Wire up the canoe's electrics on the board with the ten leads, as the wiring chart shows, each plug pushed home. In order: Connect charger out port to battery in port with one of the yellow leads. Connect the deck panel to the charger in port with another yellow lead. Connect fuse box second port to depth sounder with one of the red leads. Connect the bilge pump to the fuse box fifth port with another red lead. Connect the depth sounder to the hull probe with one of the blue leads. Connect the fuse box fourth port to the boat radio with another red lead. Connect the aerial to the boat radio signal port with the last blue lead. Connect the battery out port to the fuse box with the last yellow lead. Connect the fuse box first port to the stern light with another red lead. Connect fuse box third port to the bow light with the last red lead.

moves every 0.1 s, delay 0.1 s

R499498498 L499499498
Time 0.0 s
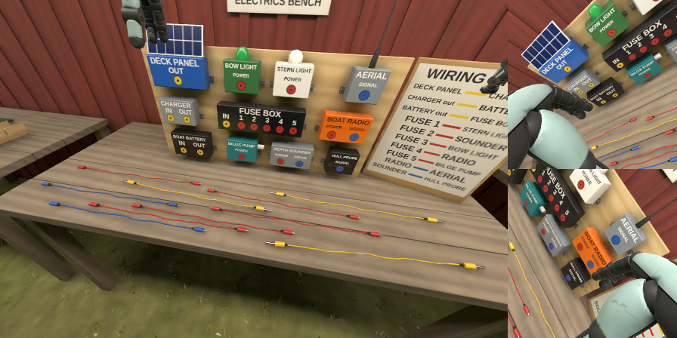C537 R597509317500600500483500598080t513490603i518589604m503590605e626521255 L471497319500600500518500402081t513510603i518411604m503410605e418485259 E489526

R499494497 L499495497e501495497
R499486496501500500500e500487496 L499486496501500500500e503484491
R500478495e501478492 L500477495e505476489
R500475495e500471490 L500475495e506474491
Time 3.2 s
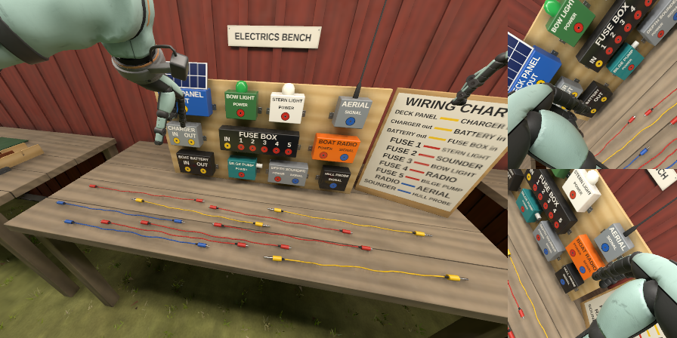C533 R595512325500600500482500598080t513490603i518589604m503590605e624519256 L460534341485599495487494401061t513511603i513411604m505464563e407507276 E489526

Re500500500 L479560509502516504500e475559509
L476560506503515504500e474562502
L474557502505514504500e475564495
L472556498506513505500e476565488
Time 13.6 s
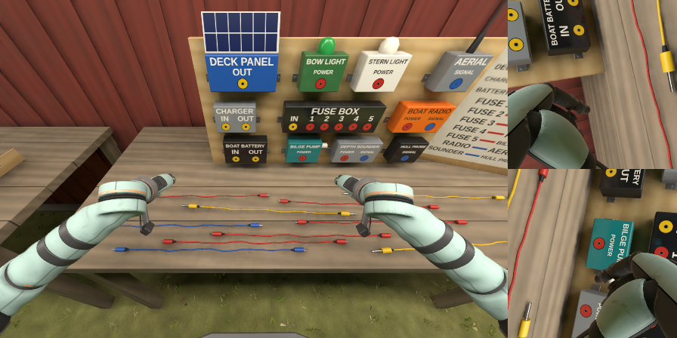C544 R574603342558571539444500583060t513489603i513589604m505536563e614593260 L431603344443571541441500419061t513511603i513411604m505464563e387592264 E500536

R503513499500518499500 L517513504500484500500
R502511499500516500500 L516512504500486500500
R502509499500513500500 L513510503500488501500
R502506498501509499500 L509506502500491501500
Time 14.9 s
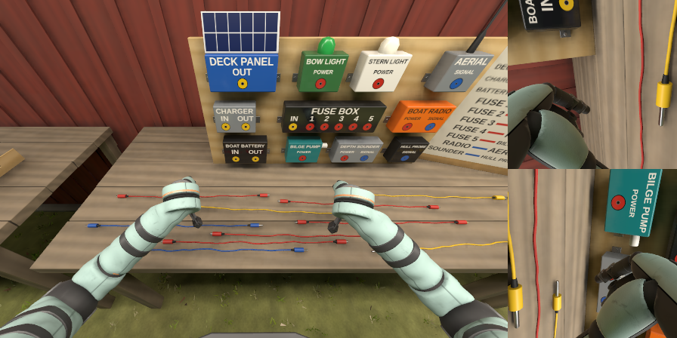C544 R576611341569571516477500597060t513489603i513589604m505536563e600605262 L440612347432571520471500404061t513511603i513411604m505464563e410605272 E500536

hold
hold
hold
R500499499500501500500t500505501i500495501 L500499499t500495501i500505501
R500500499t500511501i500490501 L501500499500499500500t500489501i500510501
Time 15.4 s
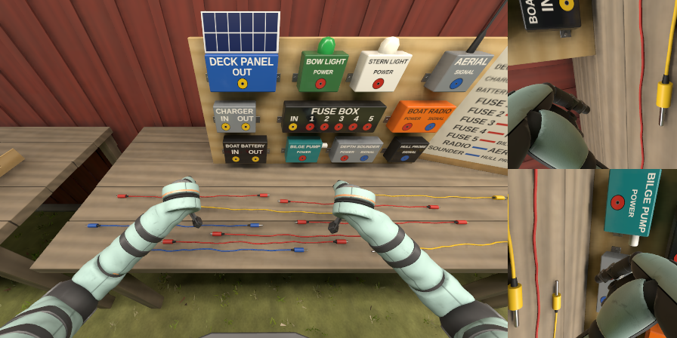C544 R577611341569571516477500597060t513490603i513589604m505536563e600605262 L440611347432571521471500404061t513510603i513411604m505464563e410605272 E500536

R500501499500502500500t500512501i500487501 L502502500500498500500t500488501i500513501
R500503499500503500500t500512500i500487500 L502503500500498500500t500487500i500513500
R500504499500503500500t500512500i500487500 L503504500500498500500t500488500i500513500
R500504499500503500500t500512500i500488500 L503504500500498500500t500488500i500512500
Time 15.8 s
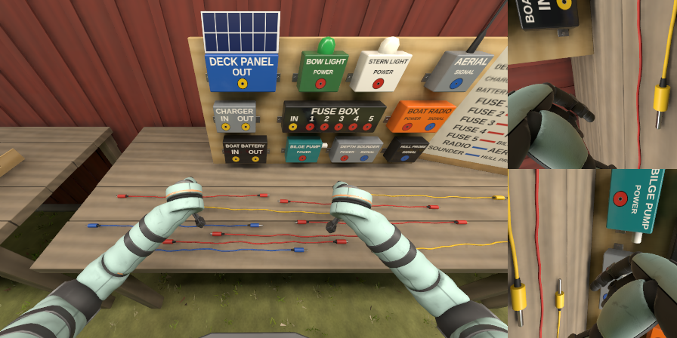C544 R577613341569571513481500598038t513504605i513573605m505536563e599606262 L441613347432571519473500404038t513496605i513427605m505464563e412606272 E500536

R500504499500503500500t500502500i500499500 L504504500500497500500t500494500i500505500
R500505499500504500500t501514498i501487498m500500498 L504504500500497500500t501478496i502520496m500500498
R500505499500504500500t499500500i500498500m500500499 L504505500501497500500t500498500i500503500m500500499
R500505499500504500500t500503500i500497500 L504505500t500499500
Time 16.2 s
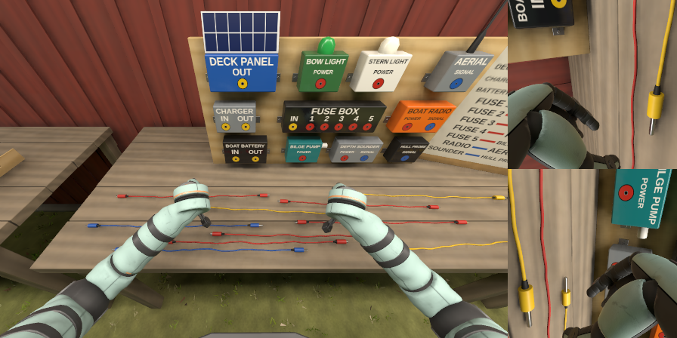C544 R577615340570571509486500599021t513515604i513561605m505536562e597607262 L443616347431570516478500403013t513479603i514444604m505464562e415607273 E500536

R500504499500504500500t500509499i500491499 L503504500500498500500m500500501
R500504500501503500500t502528492i503473491m500500498 L503504500500497499500
R501505500501503500500t500502500i500499500m500500501 L504505500500497499500
R501505499500504500500t500492501i499511502 L504505500500497500500
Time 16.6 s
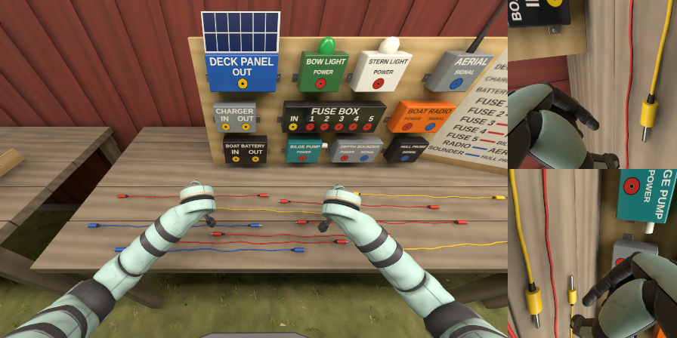C544 R577618341571571506492500600000t514531601i515545601m505536561e595608262 L445618348431571513482500402019t513483604i513438605m505464562e417608273 E500536

R500504499500504500500t499486503i498517504 L503504500500497500500
R500504499500504500500 L503504500500498500500
R500505499500504500500 L504504500500498500500
R500505499500503500500 L504505500500497500500e504499503
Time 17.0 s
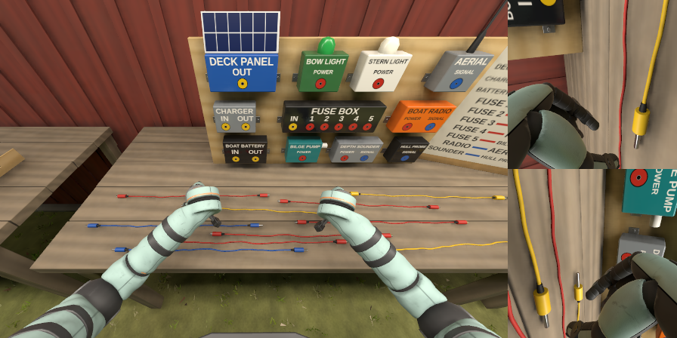C544 R577621340571571501498500600018t513518604i513561605m505536562e592610262 L446621348430571510485500401019t513483604i513438605m505464562e420609273 E500536

R501504499500503500500 L503505500500497500500
R501504499500504500500 L503504500500497500500
R500505499500504500500 L504505499
R500505500500503500500 L503505500500498500500
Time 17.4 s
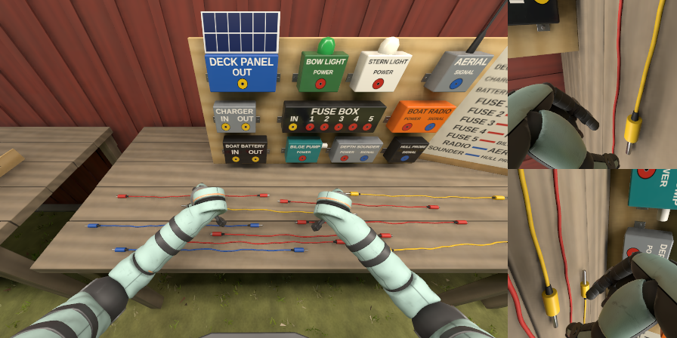C544 R578624340571571497503500600019t513517604i513561605m505536562e590611262 L448624348430571507490500401019t513483604i513438605m505464562e423609274 E500536

R500505500500503500500 L502506500500498500500
R500506499 L502506499501498500500
R500507499500501500500e502499501 L501507499
R500508499e503498501 L501508499
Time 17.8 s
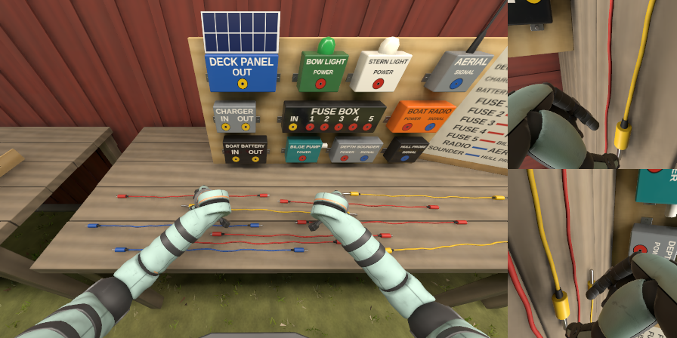C544 R578627340570571495507500600019t513517604i513561605m505536562e589611262 L449627348429571505493500400019t513483604i513438605m505464562e425610274 E500536

R500509499e502499500 L500509499
R500509499e502500500 L499509499
R499508499e501500500 L499508499
R499506499e500499500 L500506499
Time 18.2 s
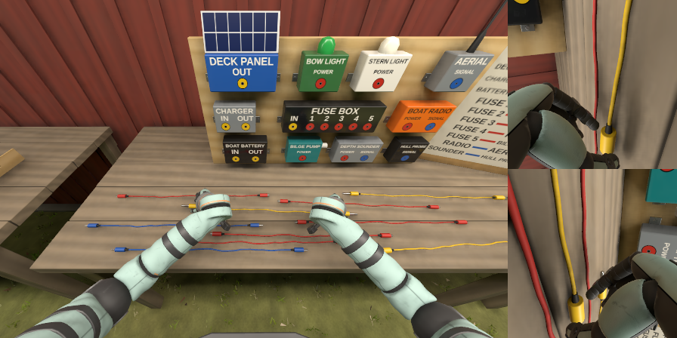C544 R578631340570571494507500600019t513517604i513561605m505536562e590611262 L449631348429570505493500400019t513483604i513438605m505464562e424610273 E500536

R500504499e500499500 L500504499
R500502499e501500501 L500502499
Re500500501
hold
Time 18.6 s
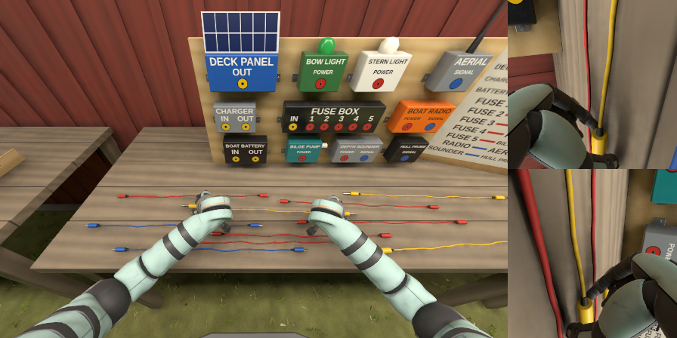C544 R578633340571571495507500600019t512518604i512562605m505536562e590611262 L449633349429570505493501400019t512483604i513438605m505464562e424610273 E500536

hold
Rt501499501
Lt501501501
R500500499 L500500499
R500501499 L500501499i500501500
Ri501500501
Rt502499500 L499502500
Lt502501500
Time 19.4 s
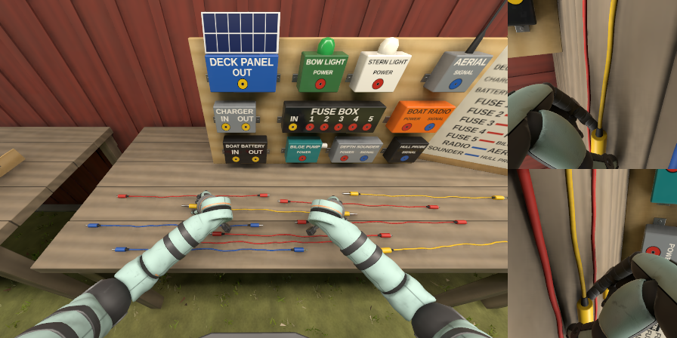C544 R578634341570571495507500600019t512518605i512562605m505536562e590611262 L449634349429570505493501400019t511482605i512438605m505464562e424610274 E500536

Lt503501500
R500502500t502499500
Lt504501500
Rt502503500i501495500 L499501499t503497500i501503500
R500499500t501506500i500493500 L499499500t502495500i501505500
R500496500 L498497501
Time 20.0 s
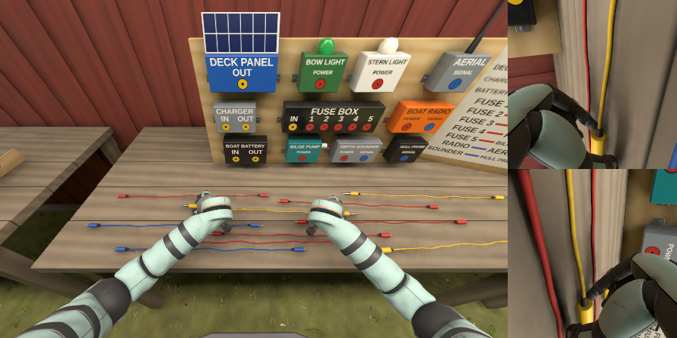C544 R578633341571571495507500600019t512517605i512561606m505536562e590611262 L449634349429570506493501400019t511483604i512438605m505464562e424610274 E500536

Rt501506500i501491499 L498496501t501495500i500505500
Rt500505500i501492500 Lt501495500i500505500
R500497498t500504500 Lt500496500i500504500
Rt500505500i501494500 Lt500496500i500505500
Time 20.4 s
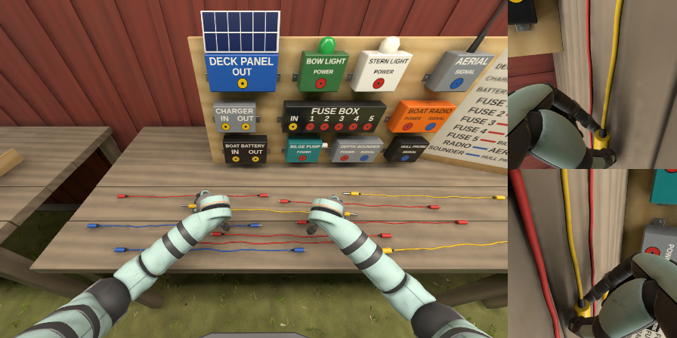C544 R578633340570571494507501600007t513524605i513551606m505536562e590611261 L449633349429571505493500400010t513476605i513445605m505464562e424610273 E500536

Rt500503499i501495498 Lt500496500i500505500
Rt501509497i502489496m500500498 Lt500496500i500505500
Rt501516494i502485493m500500497 Lt500499500i500502500
Rt502517494i503485494 L500499499t500493498i501507498m500500499
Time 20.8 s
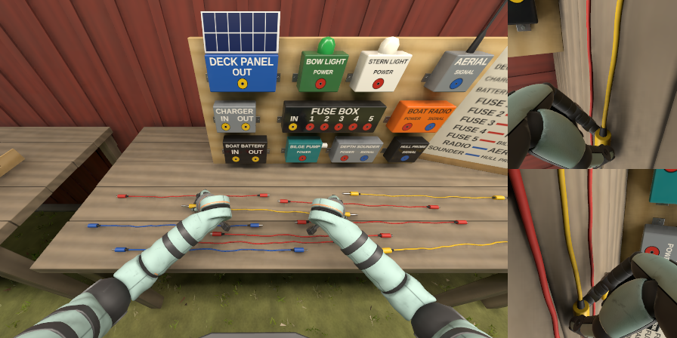C544 R578633340570571494507501600005t513525605i514549605m505536562e590611261 L449633349429571505493500400005t513474605i513448606m505464562e424610273 E500536

Rt502517494i503484494m500500497 Lt501487495i502513495m500500497
Lt502484494i503516493
Rt502516495i501483493m500500497 Li503515494m500500497
R499498499 Lt502483494i503516494m500500497
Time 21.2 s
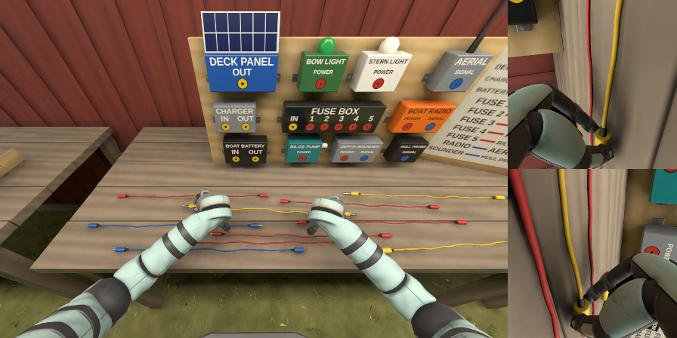C544 R578633341570571495507500600003t513527604i515549606m505537558e590611261 L449633349429571505493500400004t512473604i513450605m505464560e424610273 E500536

R499495499501499500500 L501496499501501500500
R498492499500497500500t503516495m500500497 L502492499500502500500m500500497
R496487499500495500500 L503486498500505500500
R494481499500493500500 L504481498500507500500
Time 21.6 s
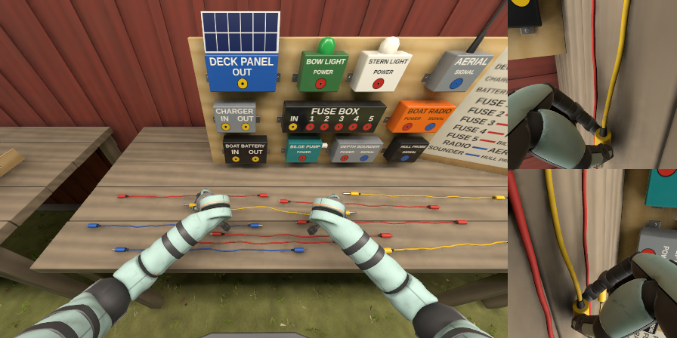C544 R577630340571571497504500600003t512527604i517549606m505537555e590611261 L450631349430571507490500400003t512472604i514450605m505463557e424610273 E500536

R491476498500490500500t505516495m500501498e508494505 L504478497500509500500m500500498
R486473499500488500500e508493506 L504477497499511500500e487493505
R480473499499486501500e503494508 L504478497499513499500
R474472499499485501500e499494510 L503480497500514499500t503484495m500499498
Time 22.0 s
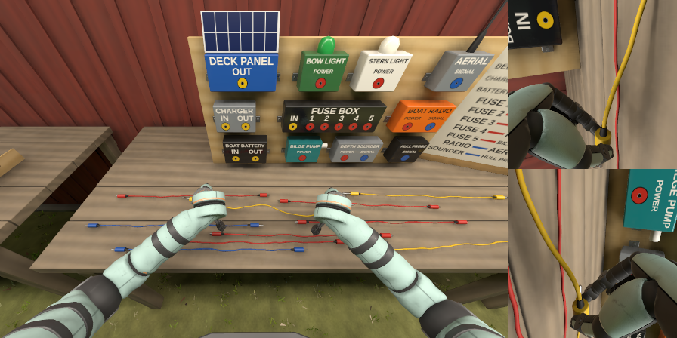C544 R572620341570571508488500599004t513526604i517549606m505537553e593609263 L452622348432571518475500403003t512472604i514450605m505463554e420608274 E500536

R469472500500484500500 L502482496500515499500
R467472500500483500500 L502483496499515500500
R466472500499483501500t505516494 L502483496499516500500
R466472500499482501500 L501483496499516499500
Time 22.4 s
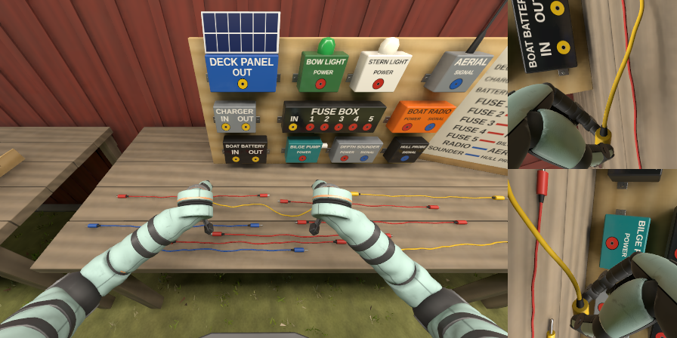C544 R558609342565572525463501593004t513526604i517549606m505538553e592607268 L453615348438572532453499412004t513472604i514450605m505462553e411604275 E500536

R466472500500482501500e492490520 L501484495499516499500
R467472500500483501500e491489521 L502484495499516499500
R467472500499483501500e488489521 L502483495499516499500
R466472500499482501500e487487521 L501483496500516499500
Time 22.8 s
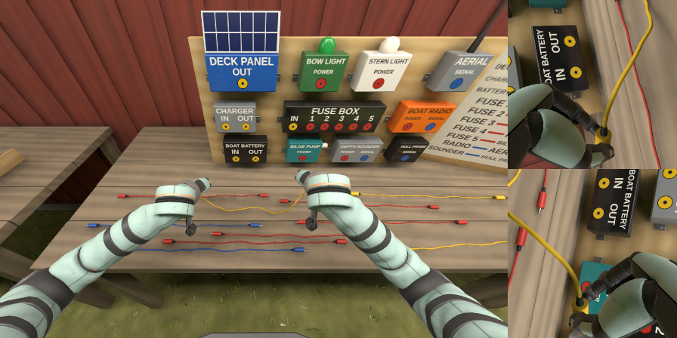C544 R543597343556573540440501580004t515526604i517549606m505538553e587603276 L454608346449573545433499426004t513472604i514450605m505462553e402598275 E500536

R467471500499482501500 L501483496500516499500
R468472500500483501500t504516495i499482492 L502483496499515500500
R471475500500485501500 L501485497499514500500
R476479500499487501500 L501487497499512499500
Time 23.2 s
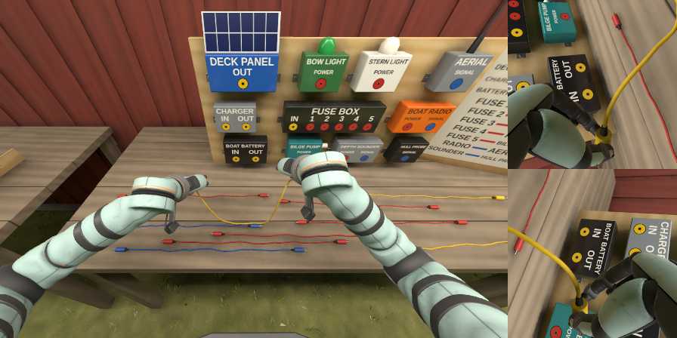C544 R528585344543573553421502562004t516526604i519548606m505538553e581598285 L456601345461573556417499444004t513472604i514450605m505462553e393590275 E500536

R483484499500490501500 L501491497500509499500
R490489499500494501500 L501494498500506500500
R495494499t505517494i496482491 L501496499
R499498499500499500500
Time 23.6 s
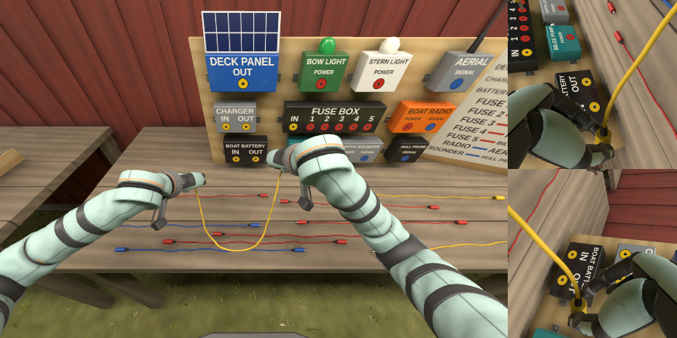C544 R521580344535574557414501551004t516526604i521548606m505538553e578593290 L456598345469574560411499454004t513472604i514450605m505462553e389585274 E500536

hold
Rt501516495i502486495
Rt497517494i502487495
hold
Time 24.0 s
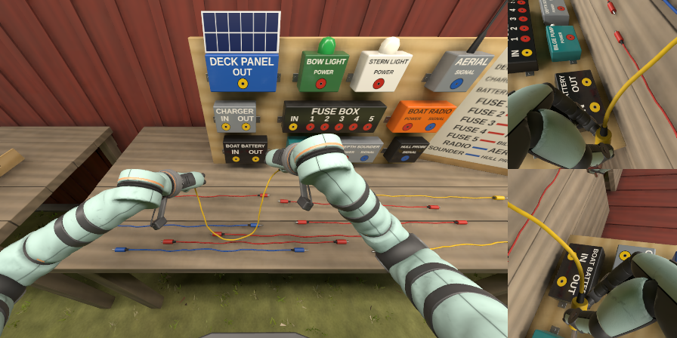C544 R521580344535574557414501551004t521526604i513548605m505538553e577593291 L456598345468574559411499454004t513472604i514450605m505462553e389585274 E500536

hold
R502499499t496515495i503485494 L501498499
Lt504484494
R501498498
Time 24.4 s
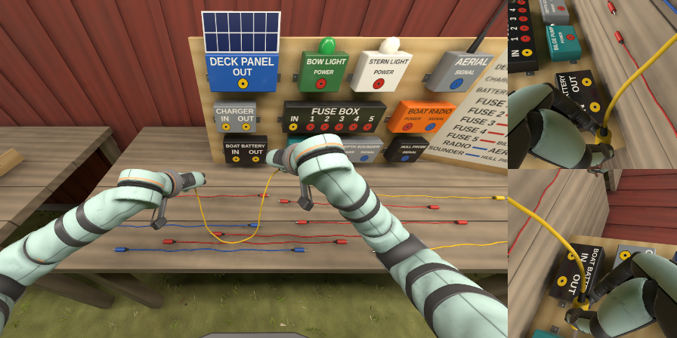C544 R521580344535574557414501551003t520527604i514549606m505538553e577593290 L456598345468574559411499454004t513472604i514450605m505462553e389585274 E500536

hold
Rt497515495i502483493
Lt501484495
hold
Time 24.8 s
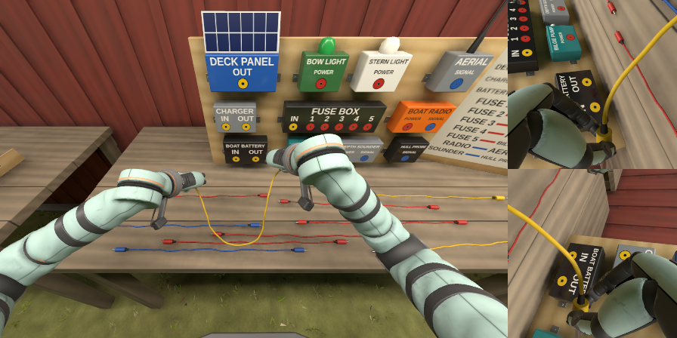C544 R521580344535574557414501551004t517526604i514549606m505538553e577593290 L456598345468574559411499454004t516472604i514449605m505462553e389585274 E500536

Lt499487496i501514495
Lt498491497i500509497
Lt499493498i501507498
Lt499493498
